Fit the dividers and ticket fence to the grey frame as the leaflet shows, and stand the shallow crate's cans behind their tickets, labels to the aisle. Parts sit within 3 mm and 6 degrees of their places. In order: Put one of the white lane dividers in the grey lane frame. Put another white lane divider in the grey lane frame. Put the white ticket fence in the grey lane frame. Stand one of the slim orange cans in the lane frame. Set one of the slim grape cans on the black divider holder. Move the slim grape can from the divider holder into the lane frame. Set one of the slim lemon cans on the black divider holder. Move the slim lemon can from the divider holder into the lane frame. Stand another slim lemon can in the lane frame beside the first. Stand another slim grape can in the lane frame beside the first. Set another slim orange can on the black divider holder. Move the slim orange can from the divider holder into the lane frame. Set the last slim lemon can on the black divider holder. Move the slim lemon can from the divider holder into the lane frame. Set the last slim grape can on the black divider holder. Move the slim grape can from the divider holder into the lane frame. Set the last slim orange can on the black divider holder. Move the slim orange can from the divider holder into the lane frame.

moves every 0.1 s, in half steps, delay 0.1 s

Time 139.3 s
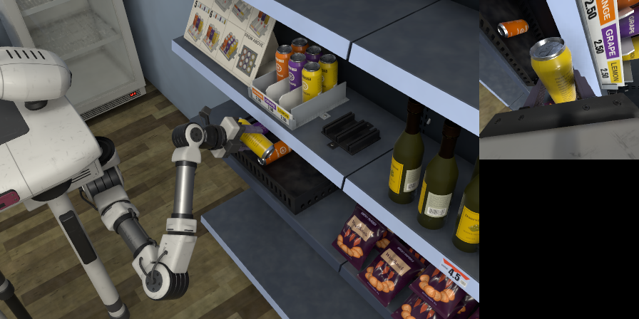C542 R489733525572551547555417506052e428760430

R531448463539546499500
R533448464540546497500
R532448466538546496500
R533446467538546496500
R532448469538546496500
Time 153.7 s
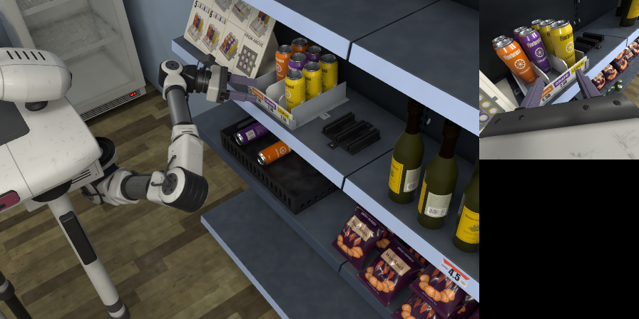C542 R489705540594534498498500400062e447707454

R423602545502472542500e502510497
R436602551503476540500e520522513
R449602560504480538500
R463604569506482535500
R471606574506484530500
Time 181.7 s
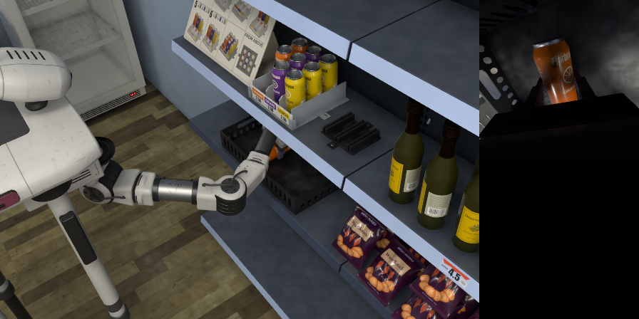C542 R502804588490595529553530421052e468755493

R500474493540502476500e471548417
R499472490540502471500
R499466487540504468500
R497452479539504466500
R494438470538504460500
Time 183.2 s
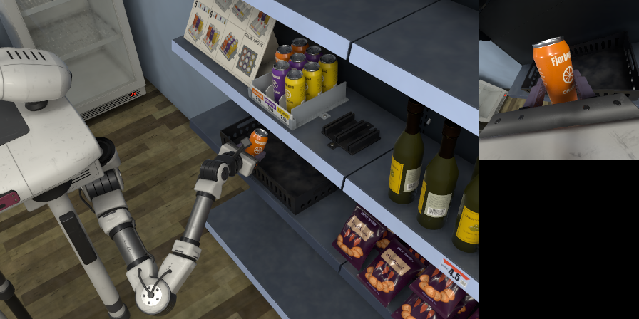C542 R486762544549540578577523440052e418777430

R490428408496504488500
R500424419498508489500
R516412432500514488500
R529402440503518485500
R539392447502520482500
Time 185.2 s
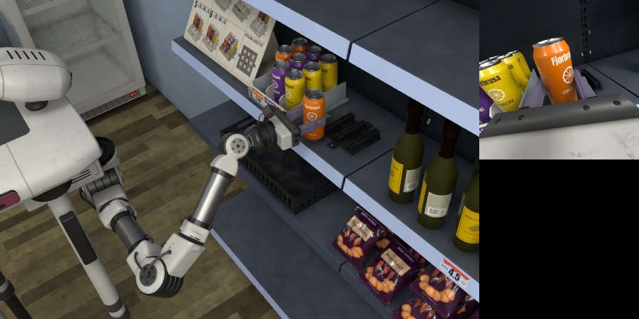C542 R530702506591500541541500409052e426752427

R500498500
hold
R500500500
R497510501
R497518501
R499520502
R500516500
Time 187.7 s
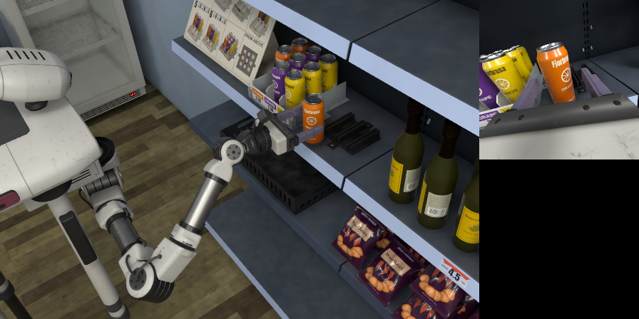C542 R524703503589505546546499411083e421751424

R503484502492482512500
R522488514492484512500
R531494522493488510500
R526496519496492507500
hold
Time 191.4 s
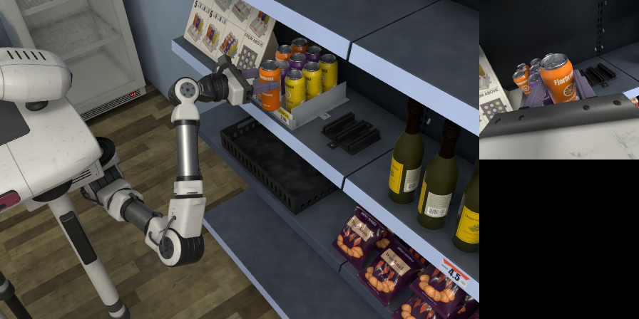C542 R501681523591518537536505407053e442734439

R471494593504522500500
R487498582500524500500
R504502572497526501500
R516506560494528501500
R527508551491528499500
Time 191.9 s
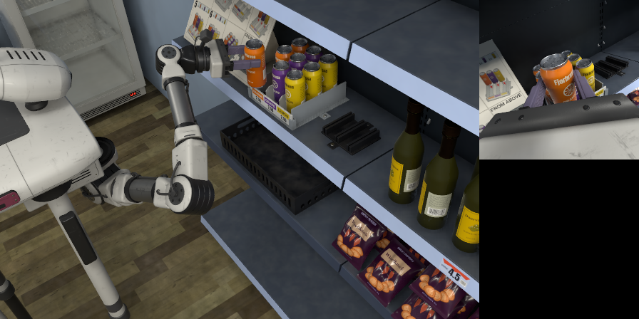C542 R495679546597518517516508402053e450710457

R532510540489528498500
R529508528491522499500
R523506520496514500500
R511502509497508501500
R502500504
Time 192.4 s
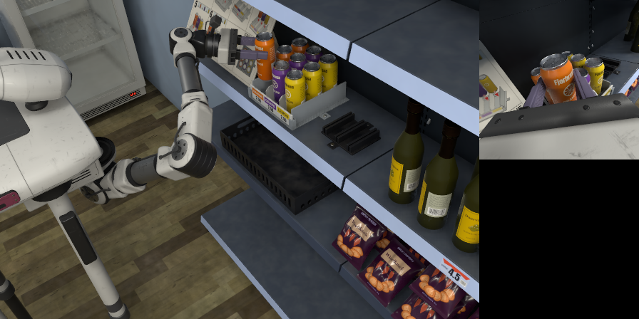C542 R502681556598518494494501400053e453698474

hold
R500500500
hold
hold
R502512501498502499500
R505526503
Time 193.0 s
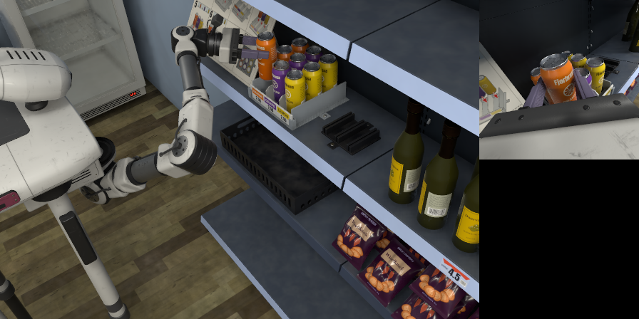C542 R502681557598518492492500400053e453697475

R505534503
R502536501
R500538500
R500538500
R500538500
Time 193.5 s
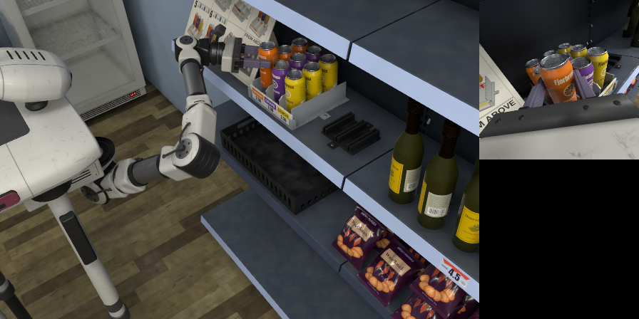C542 R503690557598517491491499400053e454700475

R500532500
R500524500
R500516500
hold
hold
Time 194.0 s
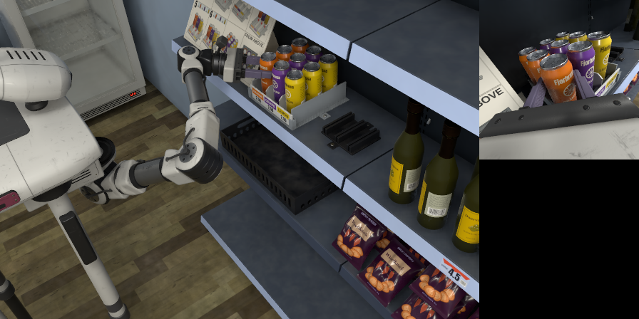C542 R504698557598517491491499400053e456704474

hold
R499502502500500500512
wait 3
R500502500
hold
R490498501
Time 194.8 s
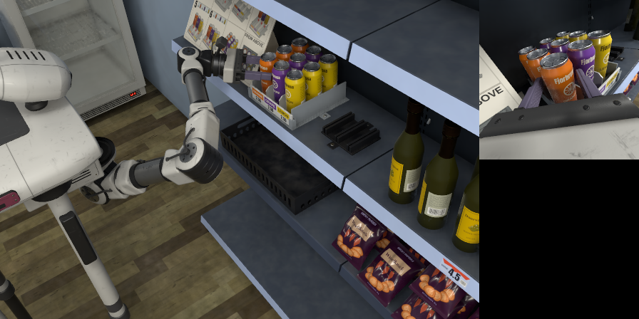C542 R503698557598517491491499400065e456704474

R470494502
R452490505
R447490504
R452494497499498502506
R460496484498492506500
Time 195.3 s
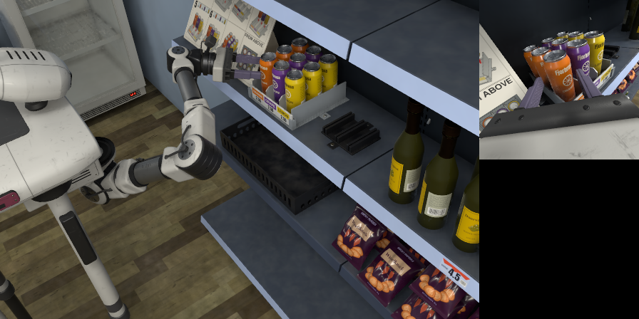C542 R496697558598517491491499400065e455701476

R472500465496484509500
R486504448496476514500
R498510430494468517500e462558382
R503514414493460522500e439574358
R506516402492454523500
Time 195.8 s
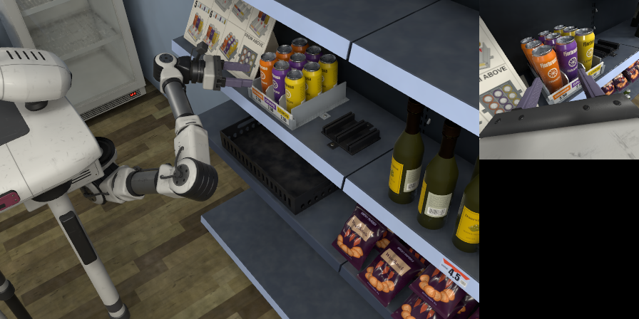C542 R489698547596527508509496401071e451709459

R510516399494454524500
R514516402494454524500
R513514403492454523500
R509514413492460519500
R507514426494466517500
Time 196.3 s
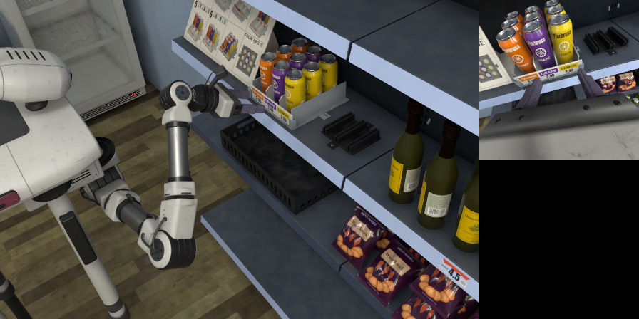C542 R491701524580546540546496412071e436737433

R507510445496474514500
R503508462496482509500
R502504478497490505500
R501502491498496503500
hold
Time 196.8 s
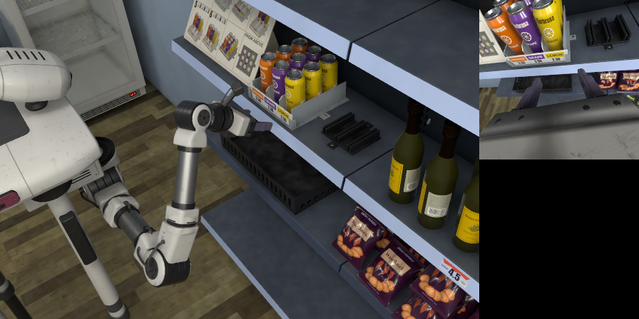C542 R492704508560557556568500427071e432745430

R500500500
hold
hold
hold
hold
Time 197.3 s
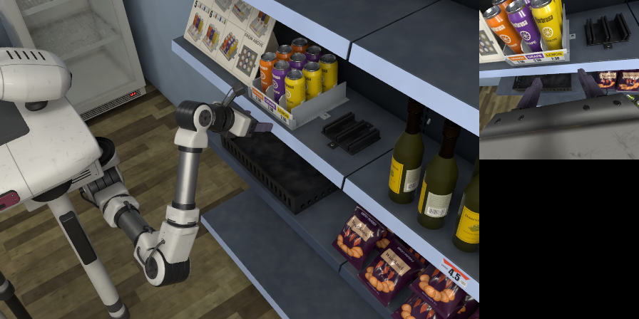C542 R492704507560558556568500427071e432744430

hold
hold
hold
hold
hold
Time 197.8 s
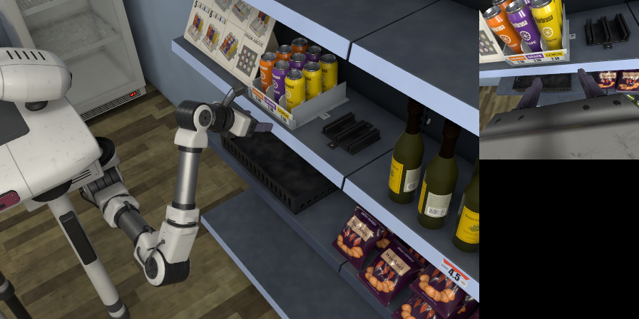C542 R492704508560558556568500427071e432744430

done
